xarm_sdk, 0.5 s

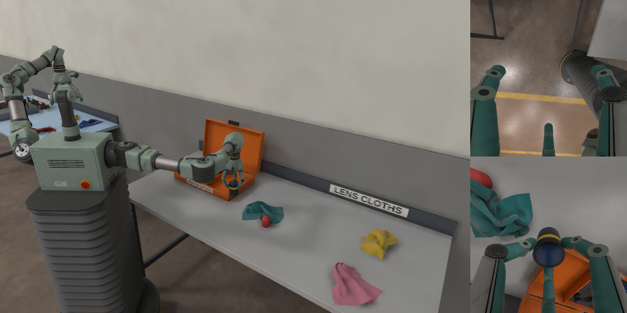R 174 -685 149, 0 0 -100, 59 81 0, 44, tips 0 -30 146, 27 15 146, -25 15 146. L 492 251 495, 0 0 -100, 0 -100 0, 142, tips 0 82 147, 71 -41 147, -71 -41 147. Base. Camera -1206 -702 966, 90 1 -43, 1 -100 1
right.set_servo_cartesian([174.4, -685.4, 149.3, -180.0, 0.1, 143.7])
right.set_gripper_position(261)
right.move_thumb(0.0, -29.6, 145.9)
right.move_index(26.6, 15.2, 146.1)
right.move_middle(-25.4, 14.6, 146.3)
left.set_servo_cartesian([491.9, 250.9, 494.7, -180.0, 0.1, 0.0])
left.set_gripper_position(850)
left.move_thumb(0.0, 82.0, 146.6)
left.move_index(71.1, -41.1, 146.5)
left.move_middle(-71.1, -41.0, 146.5)
base.move(0.0, 0.0, 0.0)

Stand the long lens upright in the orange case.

right.set_servo_cartesian([298.1, -636.8, 161.5, -180.0, 0.0, 144.1])
right.set_gripper_position(173)
right.move_thumb(0.0, -13.0, 139.3)
right.move_index(4.7, 2.8, 136.5)
right.move_middle(-3.2, 2.1, 135.8)
left.set_servo_cartesian([492.9, 250.7, 494.3, -180.0, 0.1, 0.0])
base.move(-0.2, -0.1, 0.0)
